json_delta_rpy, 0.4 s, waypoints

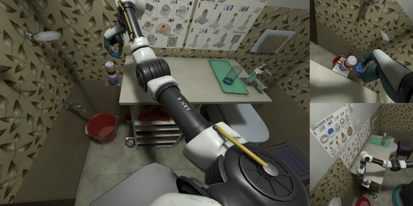R 694 -211 158, 0 0 -100, 50 86 0, 17, tips 14 31 125, 24 63 126, 6 62 125, -10 42 56, -22 42 51. Base. Head -34 45. Camera 127 -43 474, 48 -40 -78, -55 -83 8

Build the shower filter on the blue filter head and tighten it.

{"arm": {"position": {"x": -0.4, "y": -2.4, "z": -0.1}, "rotation": {"roll": 0.2, "pitch": -0.1, "yaw": -0.1}, "grip": 0.02, "thumb": {"thumb_x": 2.2, "thumb_y": 15.0, "thumb_z": -4.0}, "index": {"index_x": -1.1, "index_y": -9.2, "index_z": -2.7}, "middle": {"middle_x": 0.0, "middle_y": -4.0, "middle_z": -1.0}, "ring": {"ring_x": -0.1, "ring_y": 0.2, "ring_z": -0.2}, "little": {"little_x": 0.4, "little_y": -0.1, "little_z": 0.2}}, "base": {"forward": 0.9, "left": 18.4, "turn_left": 1.2}}
